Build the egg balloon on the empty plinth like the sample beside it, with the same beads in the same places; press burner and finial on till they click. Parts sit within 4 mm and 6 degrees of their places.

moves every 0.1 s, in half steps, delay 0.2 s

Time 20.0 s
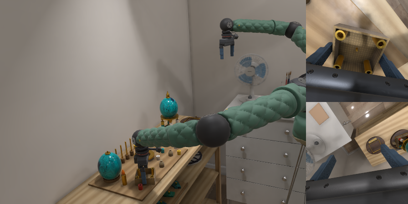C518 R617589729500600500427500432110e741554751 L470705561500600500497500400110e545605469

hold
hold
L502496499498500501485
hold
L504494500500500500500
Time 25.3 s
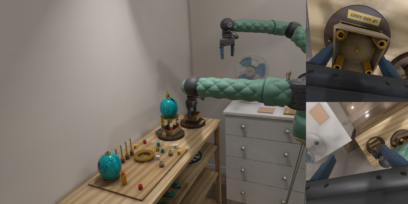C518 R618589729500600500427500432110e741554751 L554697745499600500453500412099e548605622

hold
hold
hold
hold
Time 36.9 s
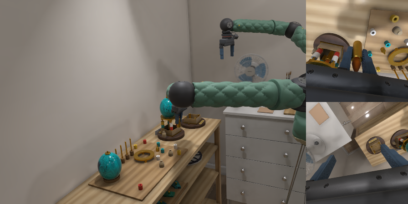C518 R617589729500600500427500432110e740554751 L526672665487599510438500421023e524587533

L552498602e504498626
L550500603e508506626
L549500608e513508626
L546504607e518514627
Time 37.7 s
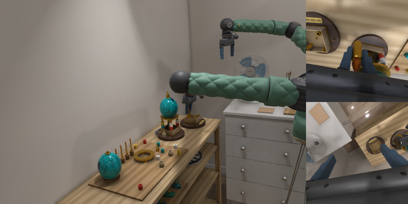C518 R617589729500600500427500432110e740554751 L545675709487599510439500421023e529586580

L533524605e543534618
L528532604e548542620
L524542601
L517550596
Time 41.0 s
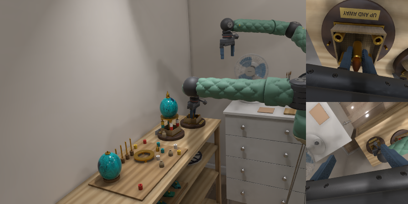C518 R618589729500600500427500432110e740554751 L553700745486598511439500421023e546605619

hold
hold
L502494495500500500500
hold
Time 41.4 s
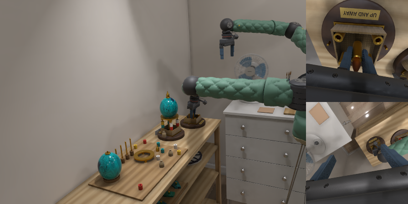C518 R617589730500600500427500432110e740554751 L553700745486598511439500421023e546604619

hold
hold
L501494497500500500519
hold
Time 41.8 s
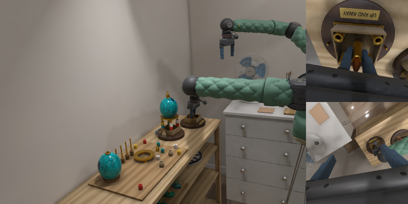C518 R618589730500600500427500432110e741554751 L553700745486598511439500421023e546603619

hold
hold
hold
L501480497
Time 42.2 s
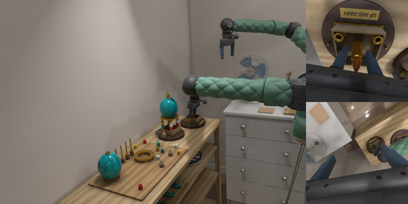C518 R618589729500600500427500432110e741554751 L553699745486598511439500421042e546603619

L502456499
L502426499
L500410496e504470503
L496410472499500498500e493460483
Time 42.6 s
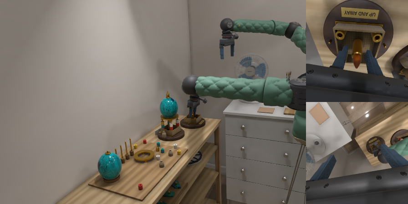C518 R617589730500600500427500432110e741554751 L553692745486598510439500421042e545600618

L493428442
L485454412
L480472394498500497500
L476486383e459494413
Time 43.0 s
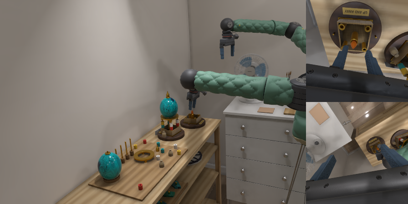C518 R618589730500600500427500432110e740554751 L552678738487599510439500421042e540590607

L474490379495500496500e462496411
L473494382e466500409
L471498381495500496500e468506406
L467500383e472508404
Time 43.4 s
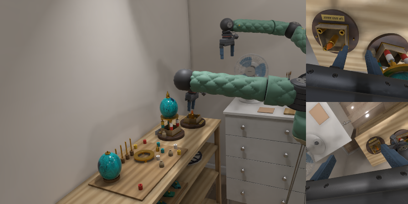C518 R617589729500600500427500432110e741554751 L547675715489599509439500421042e531587586

L465502384498500497500e476512408
L463504383498500497500e480514406
L461504384495500496500e484512406
L461506389e489512410
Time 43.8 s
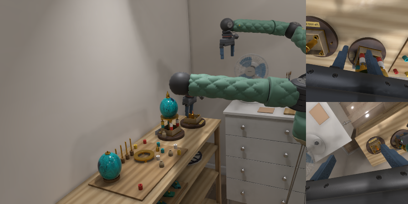C518 R617589729500600500427500432110e741554751 L539676688491599507439500421042e525587563

L460504392496500497500e492514408
L457506389498500497500e496516402
L458506391498500497500e501516410
L456508392496500497500
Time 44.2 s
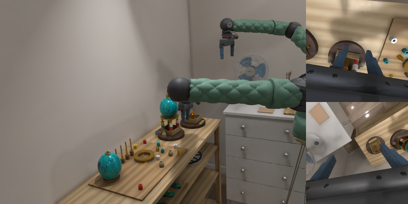C518 R617589729500600500427500432110e740554751 L531678666493600506438500421042e524589540

L454508393496500497500
L454510393496500497500
L452508394496500497500e514516422
L452510397496500497500e516514422
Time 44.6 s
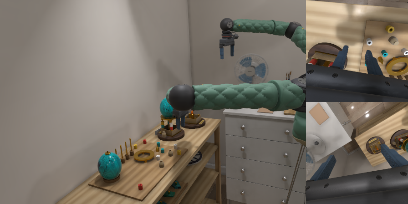C518 R617589729500600500427500432110e740554751 L521680643495600504438500421042e526593518

L449510396498500497500e519516423
L447514397498500497500e520518429
L446514399496500497500
L444518399496500497500
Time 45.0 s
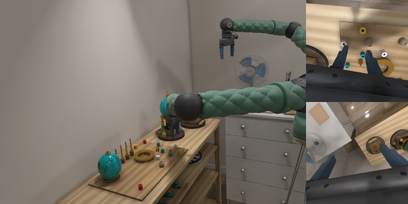C518 R617589729500600500427500432110e741554751 L510683622498600502438501421042e530596499

L444520399496500497500
L445526405
L446532411497500499500e516514466
L458538432e507508484
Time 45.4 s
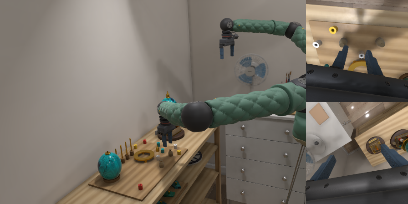C518 R617589729500600500427500432110e741554751 L499687604500600500438500421042e536601484

L473538456
L489526481
hold
hold
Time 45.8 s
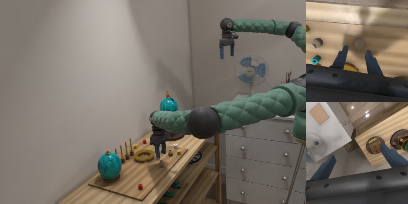C518 R617589729500600500427500432110e741554751 L491695592501600500438500422042e539603480

L503496498
hold
hold
L503496501
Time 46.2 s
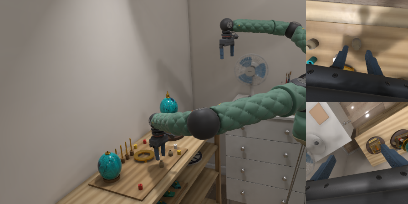C518 R617589729500600500427500432110e741554751 L491696591500600500438500421042e539603479

L504494503
L505494502
hold
hold
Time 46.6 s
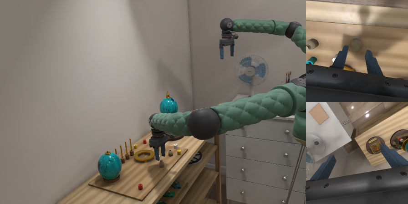C518 R617589729500600500427500432110e741554751 L491696591500600500438500421042e539603480

hold
L503510501
L504524503503500501500
L503544501
L502554499
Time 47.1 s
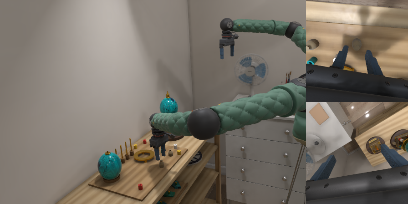C518 R617589729500600500427500432110e741554751 L491698592500600500438500421042e538603480

L503546501
L504526500
L504508500
hold
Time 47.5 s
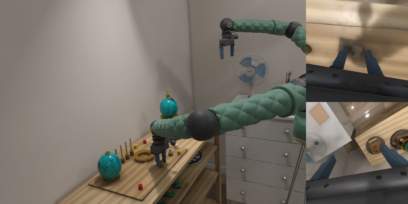C518 R617589729500600500427500432110e741554751 L491708592500600501438501421042e537605482

hold
hold
L503496501500500500480
hold
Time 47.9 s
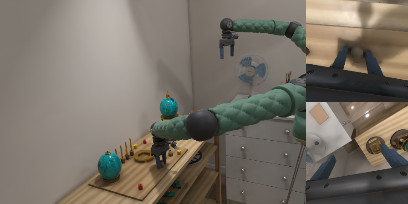C518 R617589729500600500427500432110e741554751 L491708592500600501438501421042e537605482

hold
L502496499
L503494501
L507484505500500500493
Re484504500 L519472514e490490519
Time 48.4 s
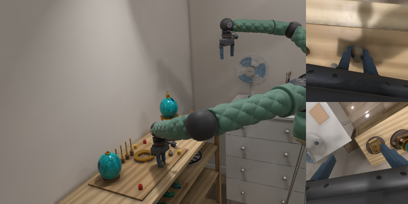C518 R617589729500600500427500432110e741554751 L491708592500600501438501421027e537605482

L540464535500508500500e486488528
L560462554498516501504e481486540
L573462569498522501500e476484552
L579464575500526500500
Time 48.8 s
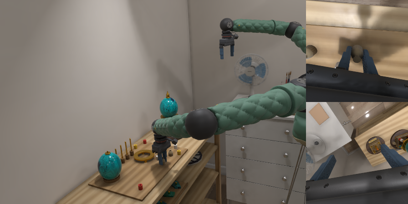C518 R617588729500600500427500432110e741554751 L496704597500600501435501424027e536603485

L577466581500528500500
L578470582499528498500
L577472585499528498500e469484588
L575474589502528499500e471480592
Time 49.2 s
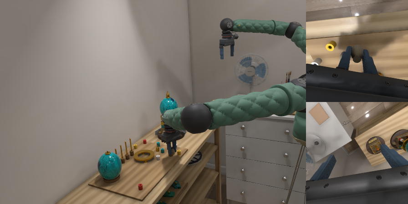C518 R617589729500600500427500432110e740554751 L513696614500600500421500438027e532600495

L570474589502528499500e473482595
L570478594500528500500e473486604
L566480594500528500500e476488614
L563484597500528500500e480488616
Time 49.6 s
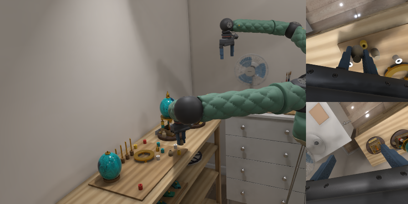C518 R617589729500600500427500432110e740554751 L526693630500600500412500453027e526596512

L559486598500528500500e485492621
L555486602500528500500e488496623
L552488606503528501500e494496625
L548492606503528501500e499498626
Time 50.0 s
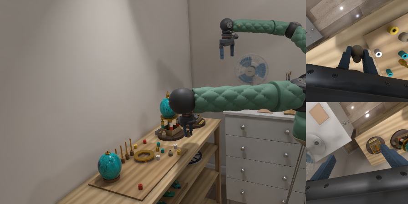C518 R617589729500600500427500432110e740554751 L538690650500600499404500472027e523594534

L539496607500528500500
L533498608500528500500
L527502611501528502500
L524504613501528502500e519516625
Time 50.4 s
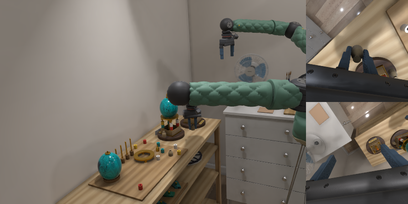C518 R617589729500600500427500432110e740554751 L547689672500600499400500491027e524593557

L515506613500528500500e524516622
L506510613502528499500e530520623
L498514611503528501500
L490516609501526502500
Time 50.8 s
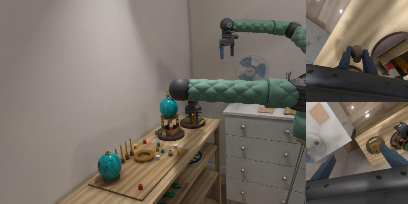C518 R617589729500600500427500432110e740554751 L550692699501600499401501514027e528595581

L480520605501522502500
L476524596501516502500e543544602
L475522574e539536582
L480520550
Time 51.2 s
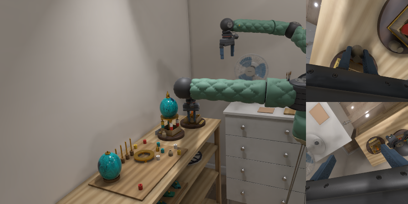C518 R617589730500600500427500432110e741554751 L547696721500600499405501530027e535601601

L486510524
hold
hold
hold
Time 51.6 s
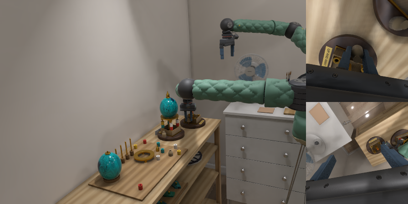C518 R618589730500600500427500432110e741554751 L544699729500600499405500531027e539604607

hold
hold
L498498497
L495498496
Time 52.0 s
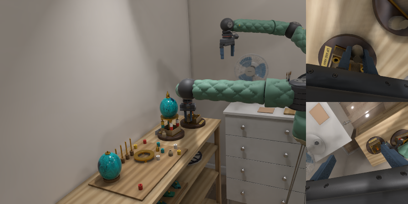C518 R618589730500600500427500432110e741554751 L544699729500600499405500530027e539604607

L497498495
hold
hold
hold
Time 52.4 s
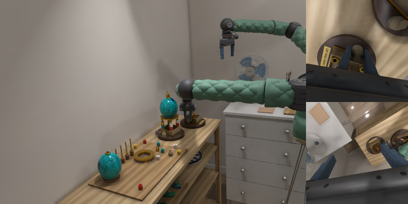C518 R618589730500600500427500432110e741554751 L544700728500600499405500530027e538604607

L503502496
L503510498
L503516498
L501516497
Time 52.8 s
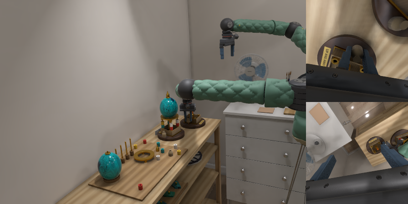C518 R618589730500600500427500432110e741554751 L544701728500600499405500530027e539605607

L500514496
L500514496
L501512497
L501510497
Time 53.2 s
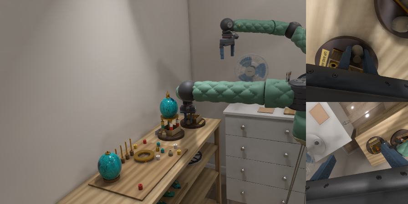C518 R618589730500600500427500432110e741554751 L544704728500600499405500530027e539607608

hold
hold
hold
hold
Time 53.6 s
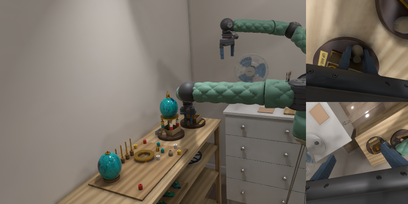C518 R618589730500600500427500432110e741554751 L544706728500600500405500530027e539608608

L501498497500500500515
hold
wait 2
L501492497
L501472497e507500512
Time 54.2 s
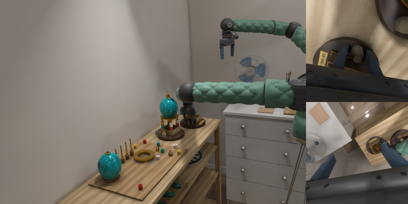C518 R618589730500600500427500432110e741554751 L544706728500600499405500530042e539609608

L502448495e504482507
L504430486e499474498
L508424473e492470482
L518434442e480474456
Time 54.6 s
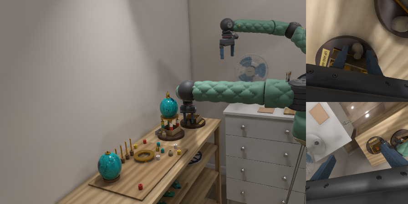C518 R618589730500600500427500432110e741554751 L545698727499600499405500530042e538603606

L521442415e472470433
L519456394e468476417
L512460386e468480410
L504472383499502498500e471488406
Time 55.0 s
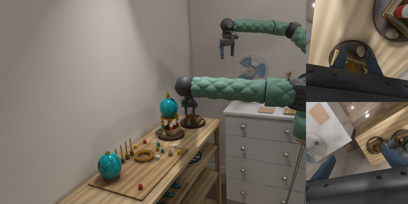C518 R618589729500600500427500432110e741554751 L548686712499600500405499530042e532594591

L495478384e474490404
L487484386e478494403
L479486384e481500401
L473490385e485504399
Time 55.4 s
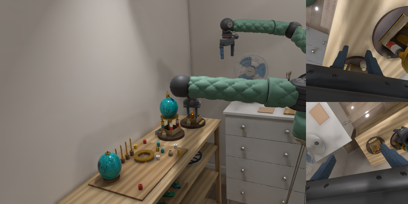C518 R617589729500600500427500432110e741554751 L548681689499600500405499531042e526590569

L465494387e488510397
L458496391e493510401
L451500392e497510401
L445504398e501514408
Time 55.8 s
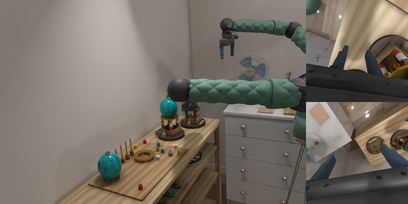C518 R617589729500600500427500432110e741554751 L542681669500600500405500531042e523591545

L443508401e504520409
L439510406500500500500e507520418
L433512409e510516423
L431518413e511518430
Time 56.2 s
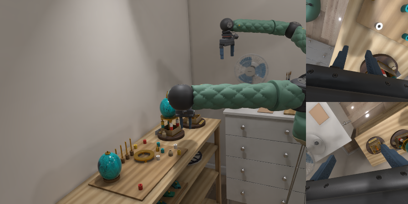C518 R617589729500600500427500432110e740554751 L530682648500600500405500531042e525593523

L428522416e512522439
L429532423e510520456
L432538431e508520468
L448540451
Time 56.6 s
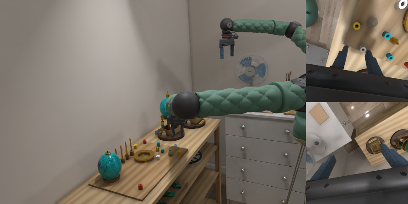C518 R617589729500600500427500432110e741554751 L513688629500600500405500531042e528597507

L467538470
L489524488
L498508497500500500500
hold
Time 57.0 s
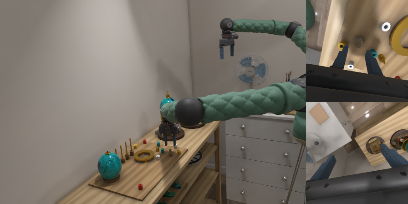C518 R617589729500600500427500432110e741554751 L505696621500600500405500531042e529600503

hold
hold
hold
L504494500
L505494502
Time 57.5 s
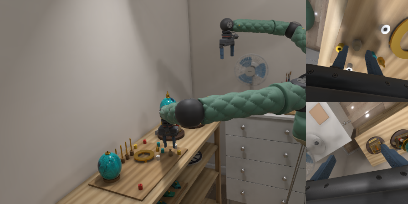C518 R617589729500600500427500432110e741554751 L505696621501600500405500531042e529600503

L505494502
hold
hold
L503508501
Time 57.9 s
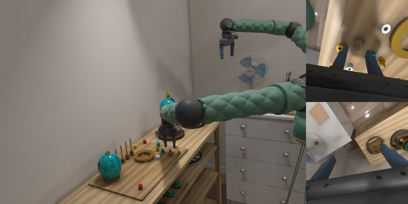C518 R617589729500600500427500432110e741554751 L506696622501600500405500531042e529600503

L501524502
L503546501
L502556499e490516535
L502546499
L502526499499498503500
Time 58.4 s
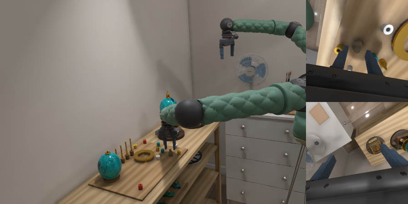C518 R617589729500600500427500432110e740554751 L505704622501600500405501531042e528602505

L504508500
hold
hold
hold
